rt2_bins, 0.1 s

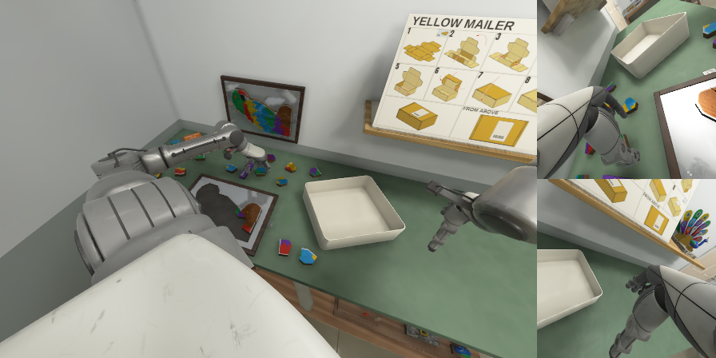R 561 -24 273, 0 0 -100, 100 0 0, 104, tips 9 -10 133, 25 112 135, 7 113 135, -11 113 131. L 460 560 76, 1 3 -100, -80 60 1, 41, tips 12 -11 134, 16 -91 136, 7 -47 80, -11 -43 71. Base. Head 50 47. Camera 106 64 687, 44 52 -73, 77 -64 0

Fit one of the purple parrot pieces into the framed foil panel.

0 128 128 128 128 128 128 0 128 128 128 128 128 128 128 128 128 128 128 128 141 136 126 127 127 157 153 128 128 128 128 128 128 128 128 128 128 128 128 128 128 128 128 128
